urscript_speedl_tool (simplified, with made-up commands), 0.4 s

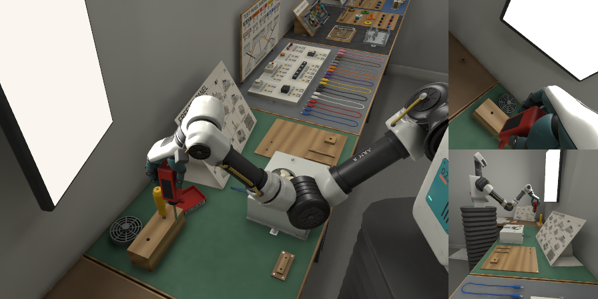R -156 635 639, 0 100 0, -96 0 26, 35, tips 17 21 124, 22 71 125, 5 71 125, -12 70 122, -28 67 109. Base. Camera 927, -2 64 76, 100 3 0

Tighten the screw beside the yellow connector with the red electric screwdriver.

speedl(in_tool([0.002, 0.008, 0.004, 0.01, 0.00, 0.00]), a=5)
rq_move(201)
set_thumb([-0.003, 0.000, 0.000])
set_index([0.000, 0.000, 0.000])
set_middle([0.000, 0.000, 0.000])
set_ring([0.000, 0.000, 0.000])
set_little([0.000, 0.000, 0.000])
set_base([-0.084, 0.011, -0.142])
